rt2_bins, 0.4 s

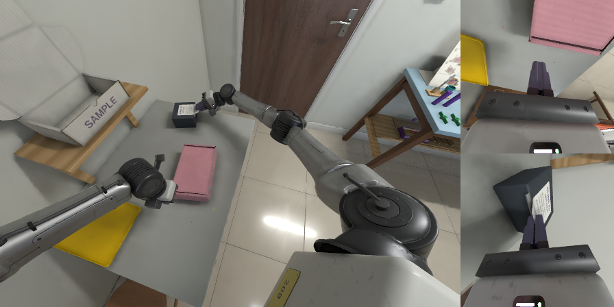R 726 -402 90, 66 63 -42, 30 29 91, 0. L 456 -18 122, 0 0 -100, -81 -59 0, 0. Base. Camera 205 -51 635, 34 -39 -85, -75 -66 0

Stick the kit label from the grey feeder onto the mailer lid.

0 118 118 147 128 128 128 254 128 128 128 128 128 128 255 128 128 128
